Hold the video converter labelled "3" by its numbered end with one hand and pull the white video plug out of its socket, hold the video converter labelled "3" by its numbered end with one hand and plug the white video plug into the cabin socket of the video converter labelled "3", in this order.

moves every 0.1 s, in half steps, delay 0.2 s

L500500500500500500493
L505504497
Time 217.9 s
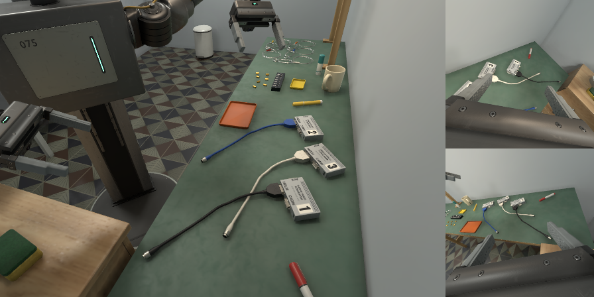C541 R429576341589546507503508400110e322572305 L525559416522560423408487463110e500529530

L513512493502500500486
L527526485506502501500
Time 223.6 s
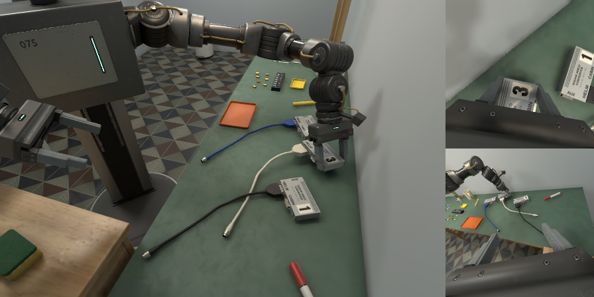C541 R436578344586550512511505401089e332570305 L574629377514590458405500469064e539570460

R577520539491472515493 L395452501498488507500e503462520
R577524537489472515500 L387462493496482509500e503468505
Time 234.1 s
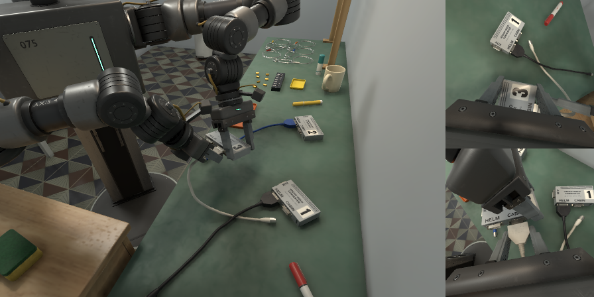C541 R491612371547580538565498424039e398559332 L509612372518587455425482436064e539538443

R513500519
hold
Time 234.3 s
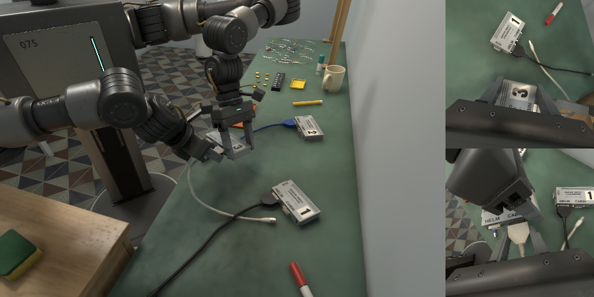C541 R491612372547580538565498424039e398559333 L509612372518587455425482436065e539538443

R509500512 L490496492497498505500
R506500507 L492496494499500502500
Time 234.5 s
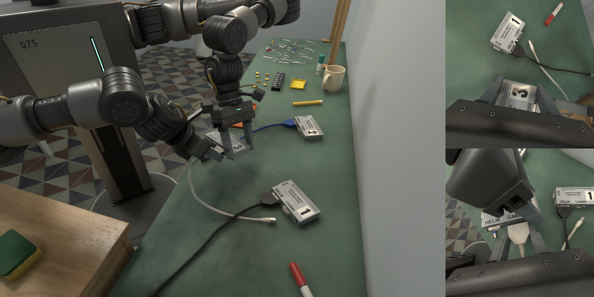C541 R491612372547580538565498424039e399559333 L509612372518587455425482436065e539538443

R500500502501500498500 L498498499500502500500
R497500497500500500500 L500500502501504498500e498490499
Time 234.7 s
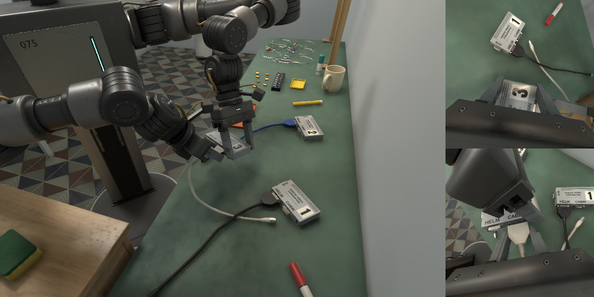C541 R491612372547580538565498424039e399559333 L509612372518587455425482436064e539538443

R497500495
L501500504
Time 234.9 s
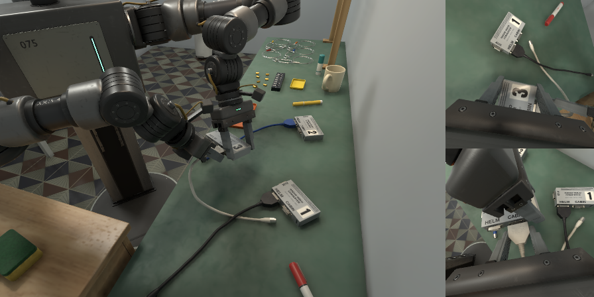C541 R492612372548579538564497424039e398559333 L509612372518587455425483436064e539538443

hold
hold
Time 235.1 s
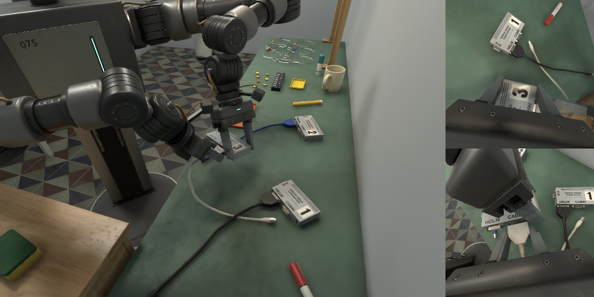C541 R492612372548579538565498424039e398559333 L509612372518587455425483437064e539536442

R497498497 L499500502
R498498499500500500515 L499500502500500500500
R500498500
hold
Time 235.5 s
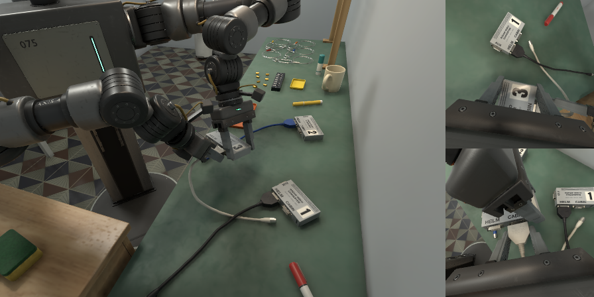C541 R492612372548579538565498424039e399559333 L509612372518587455425483437064e539536442

L498498499
R498498499 L498498499500500502500
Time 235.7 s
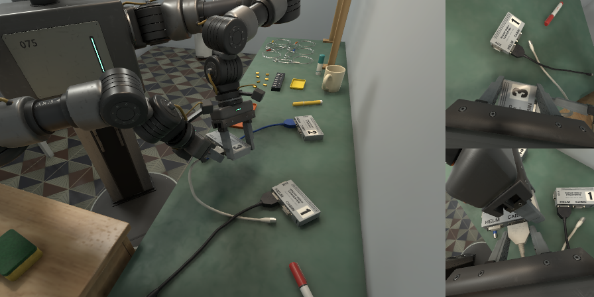C541 R492612372548579538565498424048e398559333 L509612372518587455425483436064e539537443

R490488494
R483472488
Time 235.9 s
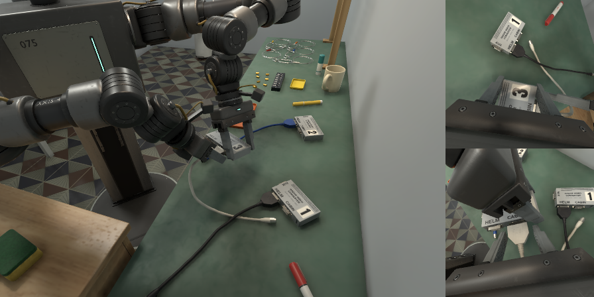C541 R492612372548579538565498424054e399559333 L509612372519587455424483437064e539537442

R472448478
R464424472 L500496502
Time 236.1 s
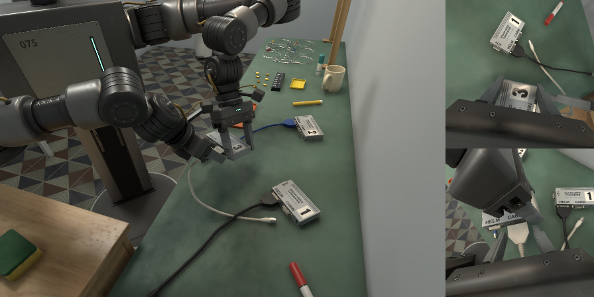C541 R491611372548579538565498424054e398558332 L509612372518587455425483437064e539537442

R459410469 L510496506500502500500
R465408474 L521496511501506498500
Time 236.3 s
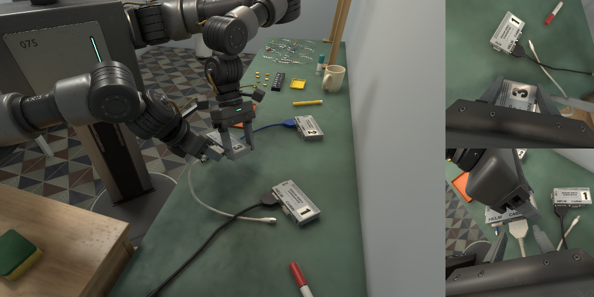C541 R488604369548579538565497424054e394553328 L509612372518587455425483437064e539537443

R475428481e478444485 L546498520503512497500
R485452489e483458490 L568498526503516495500
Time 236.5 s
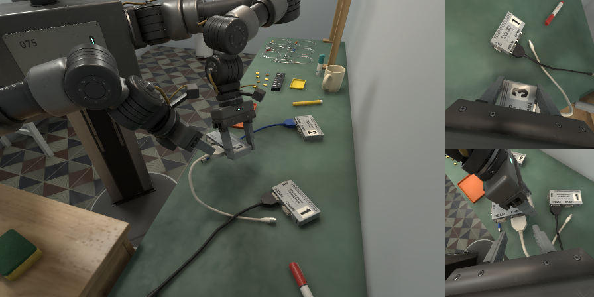C541 R484595366548579538565497424054e391548325 L510612373518588455424483437064e540537446

R493476496 L590502531505520495500
L602504530506522492500
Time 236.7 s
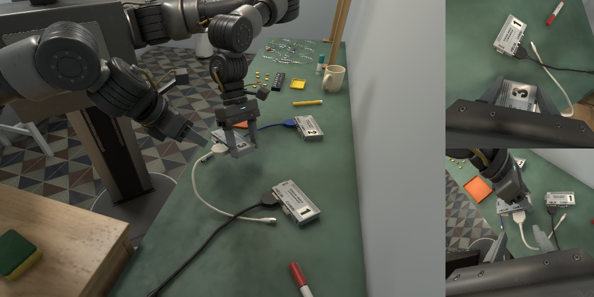C541 R482590364548579538565497424054e390545325 L513612374518588455422485440064e540538449

L607506525506524492500
L607510517506524490500
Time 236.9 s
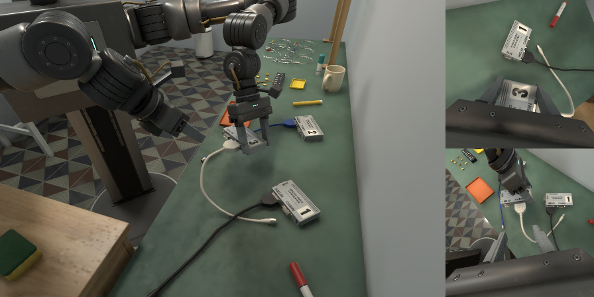C541 R481587364548579538565498424054e389542324 L522612377516588456417488445064e541541459

L608516511508524490500
L609522506508522490500
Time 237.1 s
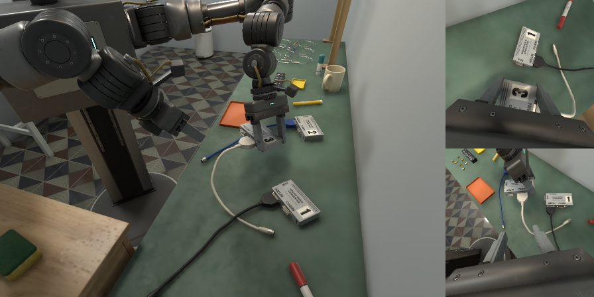C541 R481587364548579538565498424054e389542324 L533613380515589456413491452064e540544467

L607528498506518492500e501498487
L603536493503512495500
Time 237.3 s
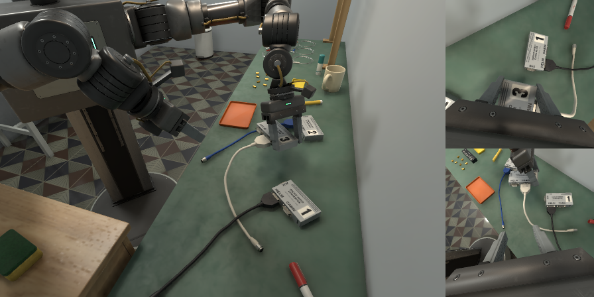C541 R481587364548579538565498424054e389542324 L544615381514589457409495460064e540546470

L596544487501506498500
L583554486
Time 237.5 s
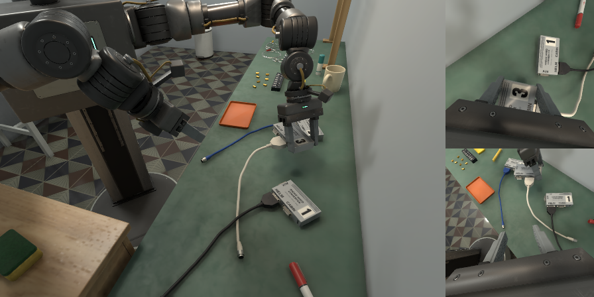C541 R481587364548579538565498424054e389542324 L558619381513590459406499467064e540546468

L561558487
L540556488
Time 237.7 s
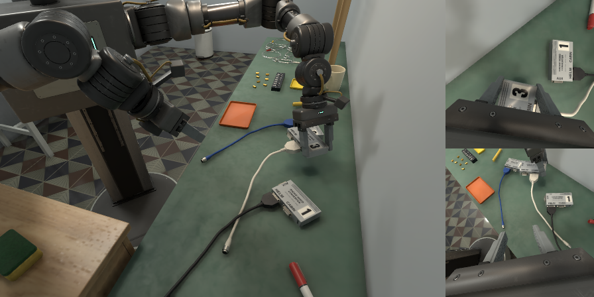C541 R481587364548579538565498424054e389542324 L565622380513590458405499469064e540547467

L518542491
L505528497
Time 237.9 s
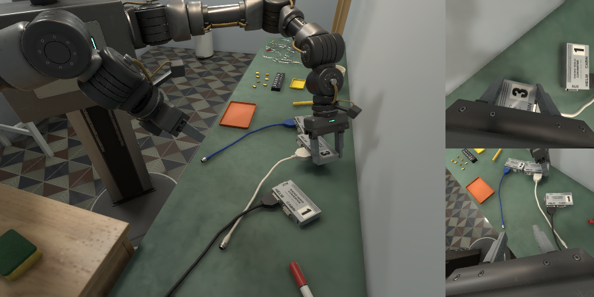C541 R481587363548579538565498424054e389542324 L573628379513590459405499469064e541549462

L498518499
L498512500
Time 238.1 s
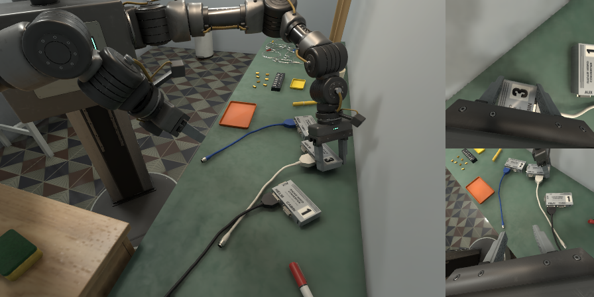C541 R481587363548579538565498424054e389542324 L575633378513590459405500469064e541550460

L498506499
L498500499502500500500
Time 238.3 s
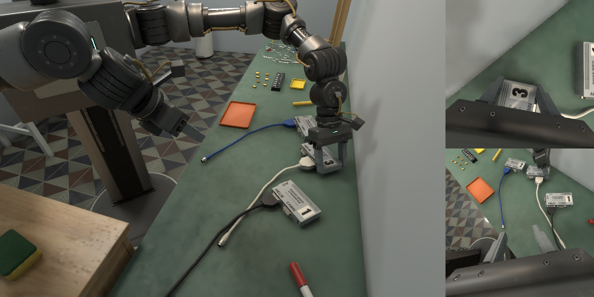C541 R481587364548579538565498424054e389542324 L575636378513590459405500469064e541551459

L498498500
hold
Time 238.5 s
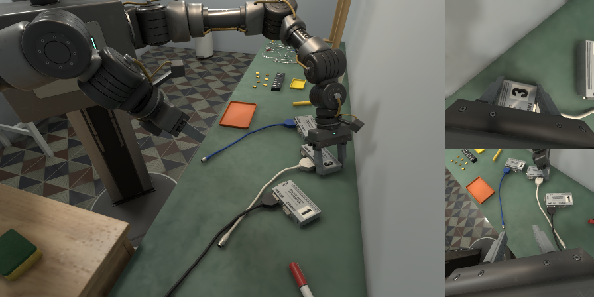C541 R481587364548579538565498424054e389542324 L576637378513590459405500469064e541552459

hold
hold
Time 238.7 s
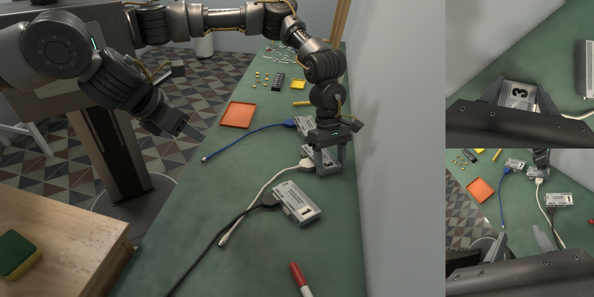C541 R481587364548579538565498424054e389542324 L575637377513590459405500469064e541552458

hold
hold
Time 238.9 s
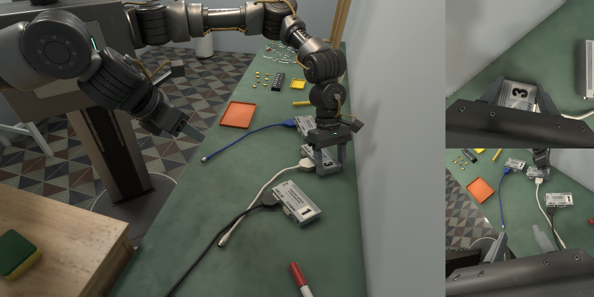C541 R481587364548579538565498424054e389542324 L575637378513590459405500469064e541552458

L498500500500500500519
hold
hold
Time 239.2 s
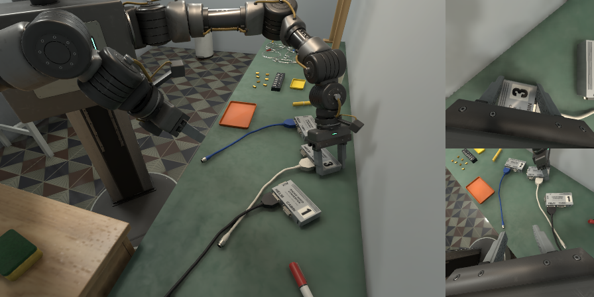C541 R481587363548579538565498424054e389542324 L575637378513590459405500469064e541552458

hold
L500498500
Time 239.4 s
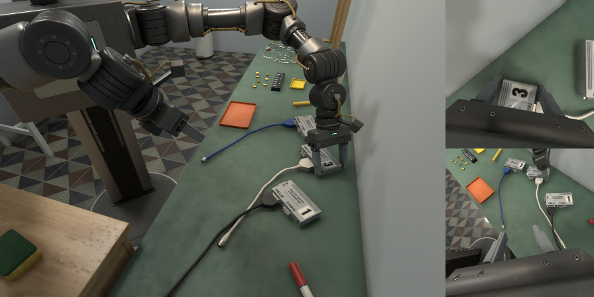C541 R481587363548579538565498424054e389542324 L575637378513590459405500469081e541552459

L499488504
L494474508
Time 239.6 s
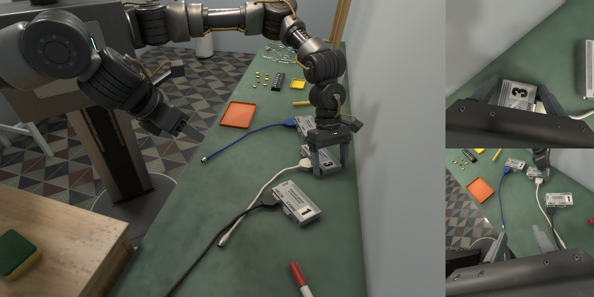C541 R481587363548579538565498424054e389542324 L575637378513590459405500469083e541552459

L481452505
L466436496
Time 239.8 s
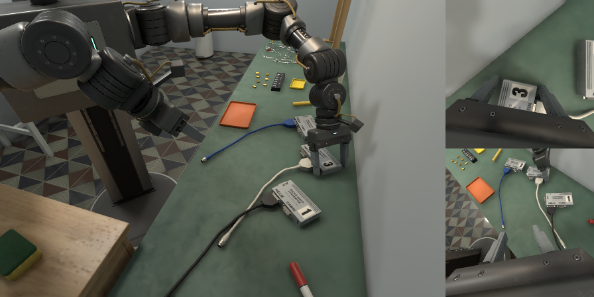C541 R481587363548579538565498424054e389542324 L575636378513590459405500469083e541551459

L448432474500498500500
L436440448500494500506
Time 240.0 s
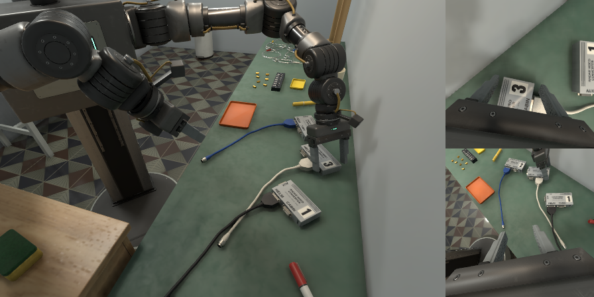C541 R481587364548579538565498424054e389542324 L574632379513590459405500469083e541550461

L429458427500490500500e500470440
L428474417500488500500e498472424
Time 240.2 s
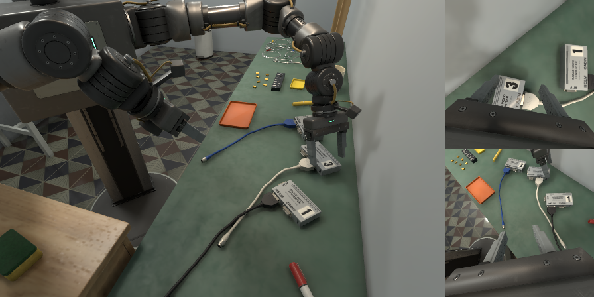C541 R481587364548579538565498424054e389542324 L569625377514590459405500468083e541548462

L431488410500488500500e495482411
L434498409500488500500
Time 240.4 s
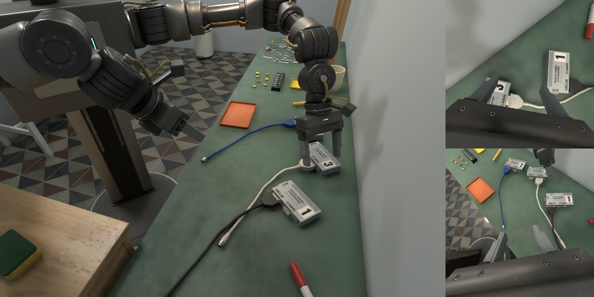C541 R481587364548579538565498424054e389542324 L562620370515590459406500465090e541545457

L444508415500490500500
L457516426500492500500
